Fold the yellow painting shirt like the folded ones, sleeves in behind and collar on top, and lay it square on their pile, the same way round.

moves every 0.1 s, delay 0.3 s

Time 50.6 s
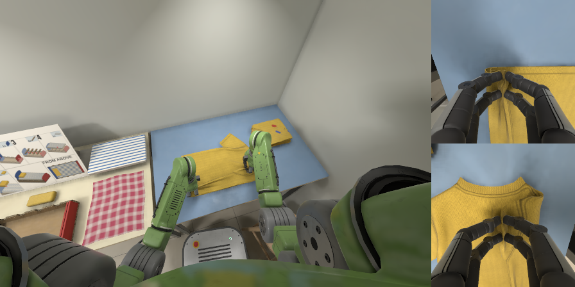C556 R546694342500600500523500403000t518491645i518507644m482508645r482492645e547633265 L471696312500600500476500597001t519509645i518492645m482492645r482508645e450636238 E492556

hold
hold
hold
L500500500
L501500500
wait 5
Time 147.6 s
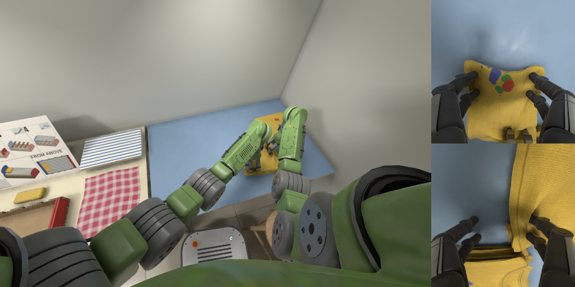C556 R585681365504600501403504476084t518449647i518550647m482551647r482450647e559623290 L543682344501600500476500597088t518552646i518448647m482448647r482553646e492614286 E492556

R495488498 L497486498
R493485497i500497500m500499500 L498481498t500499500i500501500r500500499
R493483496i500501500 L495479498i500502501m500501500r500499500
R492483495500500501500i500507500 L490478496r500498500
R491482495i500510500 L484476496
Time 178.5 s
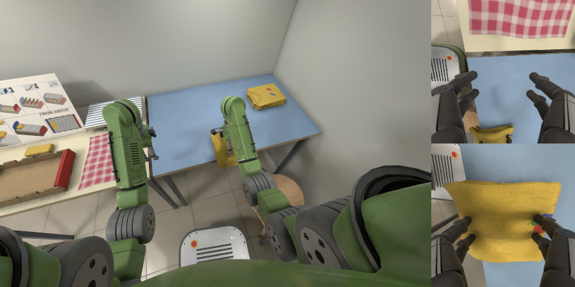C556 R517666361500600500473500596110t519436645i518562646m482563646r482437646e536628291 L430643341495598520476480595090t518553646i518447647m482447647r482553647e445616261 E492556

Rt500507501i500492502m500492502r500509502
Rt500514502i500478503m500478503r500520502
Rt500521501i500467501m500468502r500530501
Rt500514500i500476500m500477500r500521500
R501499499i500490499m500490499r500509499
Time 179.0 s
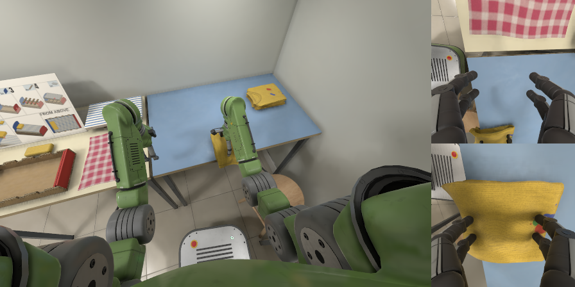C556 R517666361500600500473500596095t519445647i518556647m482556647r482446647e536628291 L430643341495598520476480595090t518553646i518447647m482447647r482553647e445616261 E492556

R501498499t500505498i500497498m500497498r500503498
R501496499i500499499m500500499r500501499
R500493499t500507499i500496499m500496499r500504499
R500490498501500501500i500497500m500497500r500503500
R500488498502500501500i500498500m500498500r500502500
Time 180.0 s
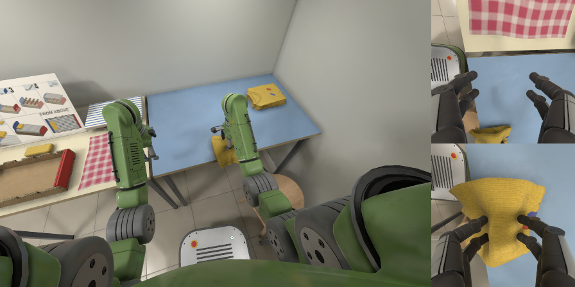C556 R517660360499600504473496596049t519468646i518532646m482533646r482467646e537627289 L430643341495598520476480595090t518553646i518447647m482447647r482553647e445616261 E492556

R503487487512500503500t500489500i500511500m500510500r500490500
R503489485513500503500t500485500i500515500m500515500r500485500
R504491485514500503500t500483501i500517500m500517500r500483500
R504494485513500503500t500483501i500518500m500518500r500482500
R504496485512500503500t500488500i500513500m500513500r500487500
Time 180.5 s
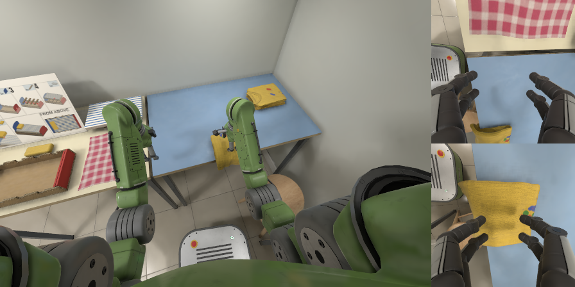C556 R518653355494597523473477594068t519458646i518542646m482542647r482459647e540633278 L430643341495598520476480595090t518553646i518447647m482447647r482553647e445616261 E492556

R504499485511500503500
R503501486510500503500
R503503485509500503500
R504504485509500502500
R504505485509500502500
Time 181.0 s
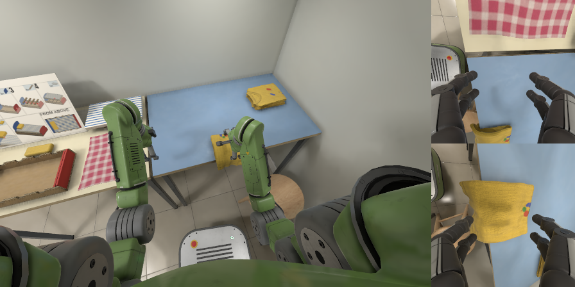C556 R520651349489590543475456586103t519440646i518559647m482559647r482441647e544641262 L430643341495598520476480595090t518553646i518447647m482447647r482553647e445616262 E492556

R504506486509500502500
R503506487507500502500
R502506489506500502500
R502504492504500501500
R501503495503500501500
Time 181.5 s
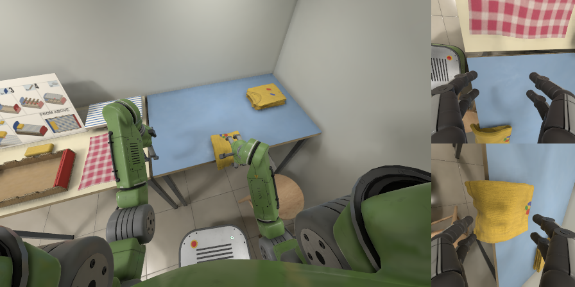C556 R522654342486582556477442578103t519440646i518559647m482560647r482440647e550644244 L430643342495598520476480595090t518553646i518447647m482447647r482553647e445616262 E492556

R501501497
hold
hold
hold
R500500499
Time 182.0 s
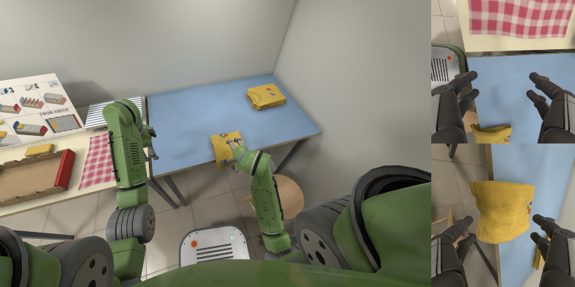C556 R522655340484579560478438576103t519440646i518559647m482560647r482440647e552643238 L430643342495598520476480595090t518553646i518447647m482447647r482553647e445616262 E492556

Rt500499500i500501500m500501500r500499500
R500501498501500500500t500497500i500503500m500503500r500497500
R501502497502500500500i500503500m500503500r500497500
R501505496505500501500
R502507494507500502500
R502509493508500503500
R502510493509500503500
R501512494509500503500
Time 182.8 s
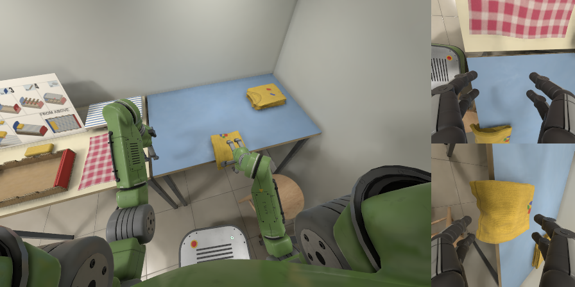C556 R522657339484576563479435573109t519437646i518562647m482562647r482438647e554643231 L430643342495598520476480595090t518553646i518447647m482447647r482553647e445616262 E492556

R501512495509499503500
R501512496509499503500
R501511497508500503500
R500511497506500502500
R500510498505500501500
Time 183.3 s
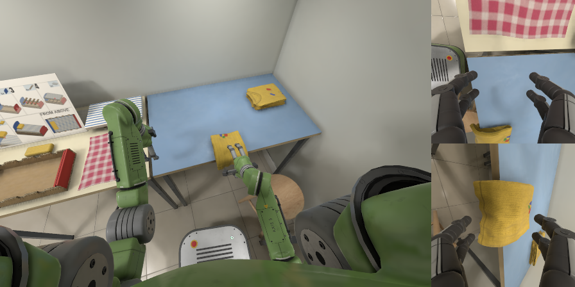C556 R523663337480564574482424562109t519437646i518562647m482563647r482438647e558638218 L430643342495598520476480595090t518553646i518447647m482447647r482553647e445616262 E492556

R500510500504500501500
R499510502504500501500
R498510503504500500500
R498509505
R498508506502500499500
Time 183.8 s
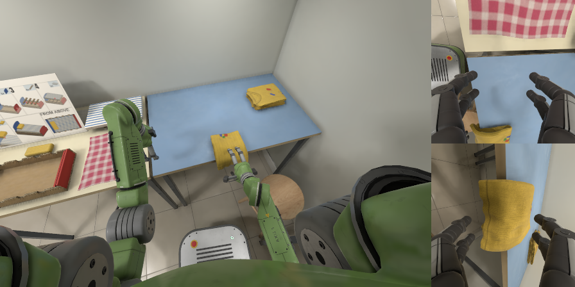C556 R523668337478556580485417554109t519437646i518562647m482563647r482438647e559636213 L430643342495598520476480595090t518553646i518447647m482447647r482553647e445616262 E492556

R498507506502499499500
R498505504
R499503502
R500501501
hold
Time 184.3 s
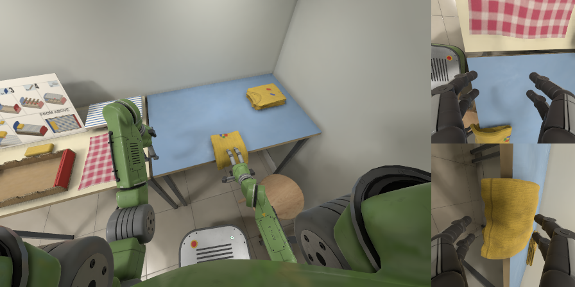C556 R522673340478553582483415550109t519437646i518562647m482563647r482438647e559638215 L430643342495598520476480595090t518553646i518447647m482447647r482553647e445616262 E492556

hold
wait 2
R500500500t500498500i500502500m500502500r500498500
R499500500499500500500
R498501502t500497500i500503500m500503500r500497500
R498502503498500499500
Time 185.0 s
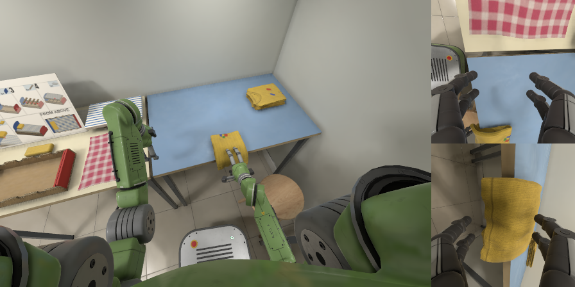C556 R521673340478553582483415550110t519437646i518563647m482563647r482437647e559638216 L430643342495598520476480595090t518553646i518447647m482447647r482553647e445616262 E492556

R499503504497500499500t500497500i500504500m500504500r500496500
R499503505497500499500t500499500i500502500m500502500r500498500
R499503506497500500500t500497500i500504500m500504500r500496500
R498502507498500500500t500498500i500501500m500501500r500499500
R498501507t500497500i500502500m500502500r500498500
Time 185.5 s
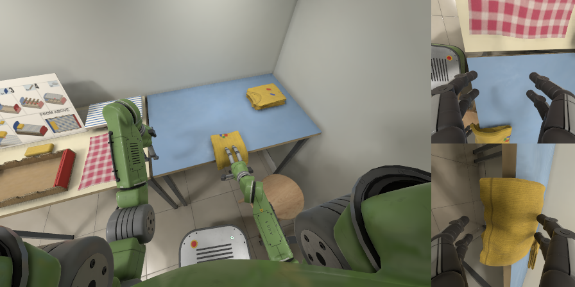C556 R521675342479557580482418554119t519432646i518568647m482568647r482432647e558639219 L430643342495598520476480595090t518553646i518447647m482447647r482553647e445616262 E492556

R498501507499500500500
R498500508
R498499508
R498499509
R498499510
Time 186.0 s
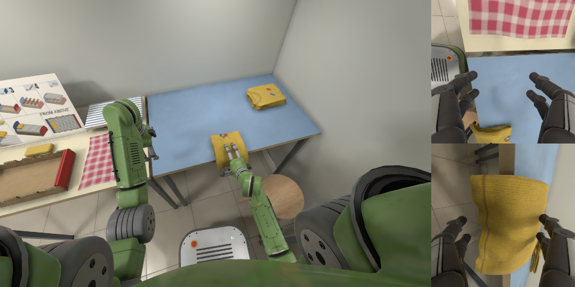C556 R520676347478559578482419556126t519429646i518571646m482571647r482429647e556641224 L430643342495598520476480595090t518553646i518447647m482447647r482553647e445616262 E492556

R497499510
R497498509
R498499508
R498498507
R498498505
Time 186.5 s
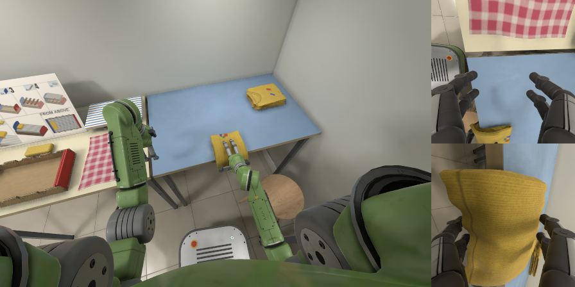C556 R518676352479559578482419556126t519429646i518571646m482571647r482429647e554643229 L430643342495598520476480595090t518553646i518447647m482447647r482553647e445616262 E492556

R499498503t500502500i500499500m500499500
R500498501m500498500r500502500
R500497499t500504500i500497500m500497500r500503500
R501496497t500505502i500492502m500493502r500507502
R501496496t500517503i500474504m500475504r500525504
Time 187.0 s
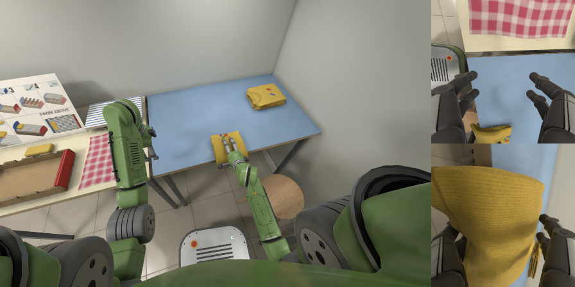C556 R518675355478559578482419556123t519430646i518570647m482570647r482430647e553644232 L430643342495598520476480595090t518553646i518447647m482447647r482553647e445616262 E492556

R501496495t500528503i500458502m500458502r500542502
R501495495t500529500i500457498m500457498r500543498
R501496495t500523497i500468494m500468494r500532494
R502498494t500517495i500472488m500474488r500526489
R502497493t500504498i500486494m500490494r500514494
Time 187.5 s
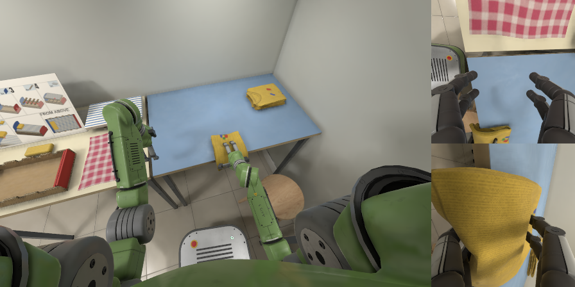C556 R518673353478558578483419556058t519459650i518533650m482532650r482468650e554643231 L430643342495598520476480595090t518553646i518447647m482447647r482553647e445616262 E492556

R502496491t500497499i500502498m500505499r500501497
R503496488t500488499i500520501m500523502r500484498
R503495487t500502499i500507501m500509502r500498499
R502495490t500499500i500508501m500509501r500496500
R502496493499500499500t500498500i500504500m500505500r500497500
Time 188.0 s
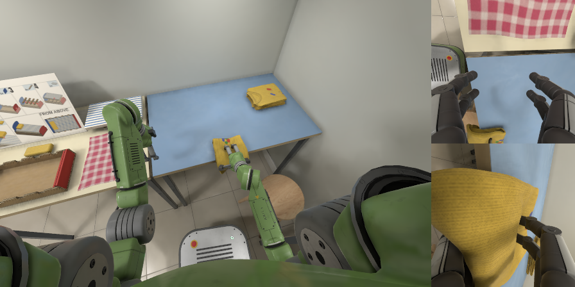C556 R519672350478558579483418555054t519462647i518532646m482531646r482465647e555642226 L430643341495598519476480595090t518553646i518447647m482447647r482553647e445616261 E492556

R502497495t500490500i500510500m500510500r500490500
R502497495t500498500i500501500m500502500r500498500
R501496494t500499500i500501500m500502500r500498500
R501495493t500503500i500498500m500498500r500503500
R501495494t500506499i500492499m500492499r500508499
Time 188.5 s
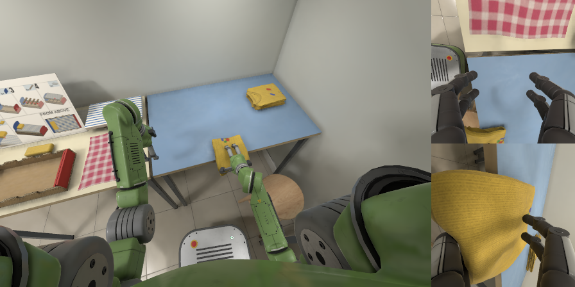C556 R520670347479559578482419556071t519456647i518544647m482543647r482457647e556641224 L430643342495598519476480595090t518553646i518447647m482447647r482553647e445616262 E492556

R501495495t500517498i500476496m500476496r500524496
R501496496t500528494i500461489m500461489r500538489
R501496497t500530491i500461485m500461485r500539485
R501496497t500519494i500478492m500478492r500523492
R501495497t500508499i500492499m500490498r500510499
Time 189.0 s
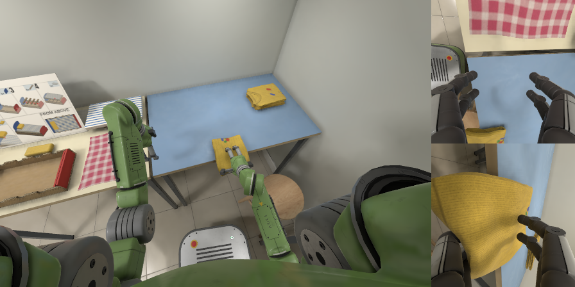C556 R520668344479559578482419556029t519475644i518520643m482520643r482480643e557641223 L430643342495598520476480595090t518553646i518447647m482447647r482553647e445616262 E492556

R501496497t500501501i500499501m500497501r500502501
R500496498t500490503i500512504m500510504r500489504
Rt500483504i500520505m500519504r500480505
Rt500484503i500521505m500520504r500480504
Ri500513502m500513502
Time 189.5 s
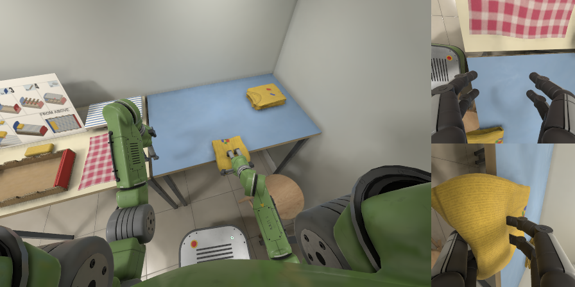C556 R520666343479559578482419556013t519483644i518512642m482513643r482487643e557640222 L430643342495598520476480595090t518553646i518447647m482447647r482553647e445616262 E492556

Rt500498500i500504500m500504500r500496500
R501499499t500501500
Rt500501500i500498500m500498500r500502500
Rt500505499i500493499m500492499r500507499
R500499499t500509498i500487497m500487497r500513497
Ri500489498m500489498r500511498
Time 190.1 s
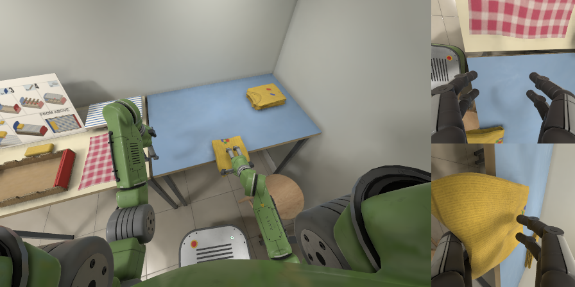C556 R520666343479559578482419556046t519469646i518531646m482531646r482469646e557640222 L430643342495598520476480595090t518553646i518447647m482447647r482553647e445616262 E492556

Rt500504500i500495500m500495500r500506500
Rr500501501
Rm500501501
Ri500501501r500499501
Rm500501501
Rt500500501i500501501m500501501r500499501
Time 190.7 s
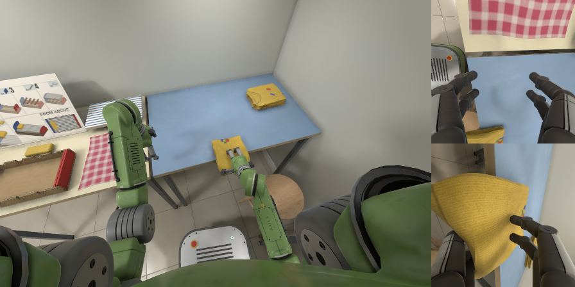C556 R520666343479559578482419556028t519477646i518521646m482521646r482478646e557640222 L430643342495598520476480595090t518553646i518447647m482447647r482553647e445616262 E492556

Rt500499501i500502501m500503501r500498501
R500500498i500501501m500501501r500499501
R501500497t500509498i500487496m500487496r500514496
R501501496t500519493i500473488m500472488r500528488
R501501496t500526488i500463480m500463480r500537480
R501501496t500521490i500471484r500530483
R501501496m500471484r500529484
R501501496
R501500496r500529483
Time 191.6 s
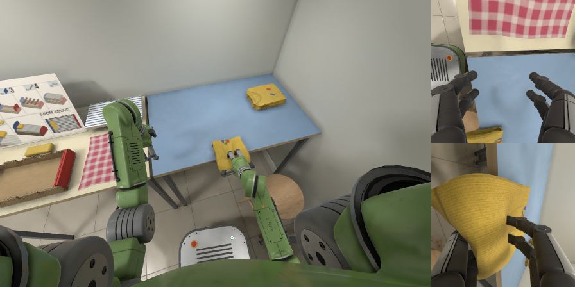C556 R521666342479559578482419556006t519487643i518509642m482510643r482490643e558640220 L430643342495598520476480595090t518553646i518447647m482447647r482553647e445616262 E492556

R501500496t500520490i500471483m500470483r500530483
hold
R500500498
Rm500470482r500531482
hold
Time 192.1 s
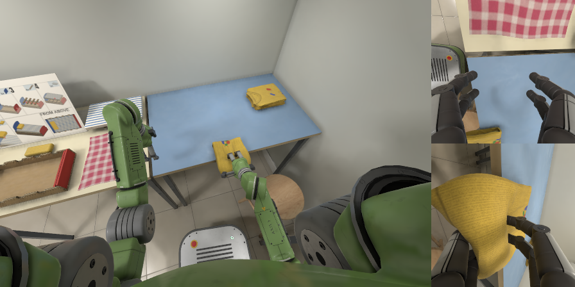C556 R521667340479559578482419556006t519487644i518509643m482509644r482489644e558639219 L430643342495598520476480595090t518553646i518447647m482447647r482553647e445616262 E492556

hold
hold
hold
R501499499
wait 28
R500498500
R500497500499500500500
R500495501498501499500
R500494501497501499500
R500493502496500499500
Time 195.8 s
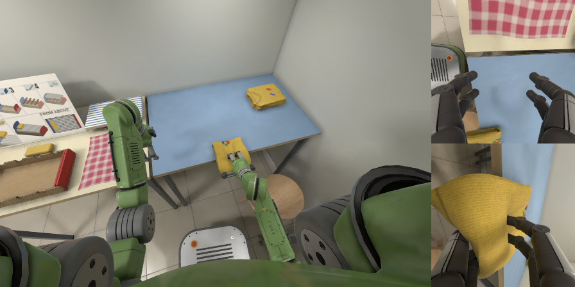C556 R521667340479559578482420557006t519487644i518509643m482509644r482489644e558639219 L430643342495598520476480595090t518553646i518447647m482447647r482553647e445616262 E492556

R500492503495500499500
R499491503495501499500t500521490
R499490504494501498500
R499489504494501498500
R499489505493500498500i500470482r500532481
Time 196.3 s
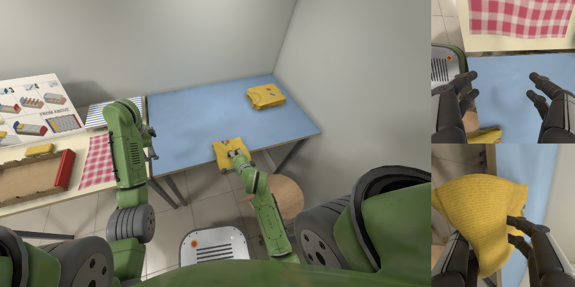C556 R521663342481565573481424563006t519487644i518509643m482509644r482489644e556641225 L430643342495598520476480595090t518553646i518447647m482447647r482553647e445616262 E492556

R499489506493500498500
R499489506492500498500
R499488506492500498500
R499488507492500498500t499522489m500470482
R499488508492500498500
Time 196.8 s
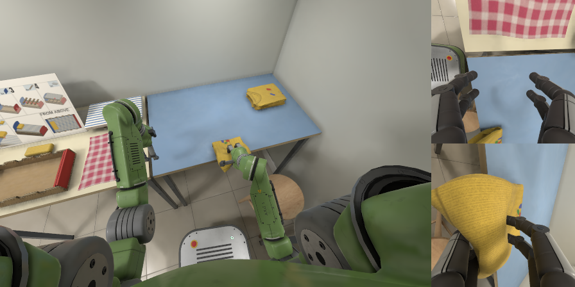C556 R521658344484574565479433571005t519487645i518508643m482509644r482489644e552644237 L430643342495598520476480595090t518553646i518447647m482447647r482553647e445616262 E492556

R498488508491500497500
R498488509490499497500
R498488510490498497500t500523488m500469481r500533480
R498488510490498497500
R498488510490497496500
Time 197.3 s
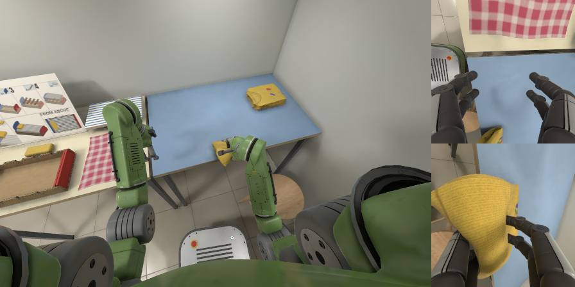C556 R520653349487584552476446581005t518487645i518508643m482509644r482489644e547643255 L430643342495598520476480595090t518553646i518447647m482447647r482553647e445616262 E492556

R498489511490497496500
R498489511490497496500
R498489512491496496500m500470482
R498490512492495496500
R499491511493495496500
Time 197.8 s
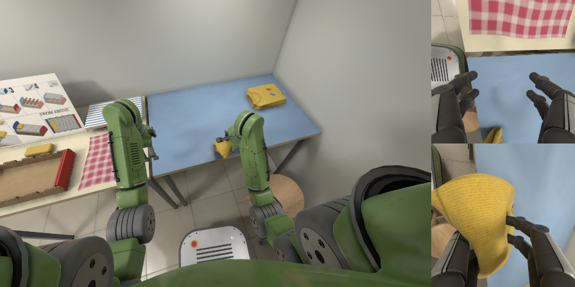C556 R519647354490593536469463587005t518487645i518508643m482508644r482488645e541636273 L430643341495598520476480595090t518553646i518447647m482447647r482553647e445616262 E492556

R499491510494495497500
R499491509495495497500
R499492509495493496500
R499493510496491496500
R500494510497490496500
